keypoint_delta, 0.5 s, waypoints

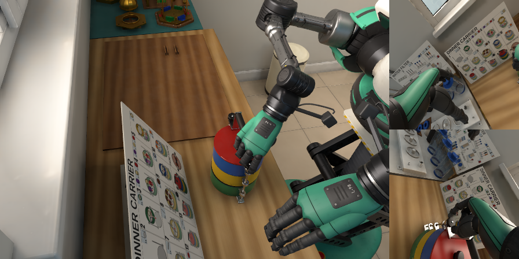R 152 616 451, -13 99 9, -59 0 -81, 4, tips 4 34 125, 27 61 126, 7 44 70, -9 40 63, -22 39 57. L 195 487 232, 0 100 0, 98 0 18, 96, tips 15 12 123, 21 -106 124, 4 -106 125, -13 -107 122, -28 -104 102. Base. Camera 802, 2 74 67, 100 -2 0

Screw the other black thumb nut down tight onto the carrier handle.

R500500500504500505496500496t498495500i501505500r500500499l500500500 L500500500 B500500500
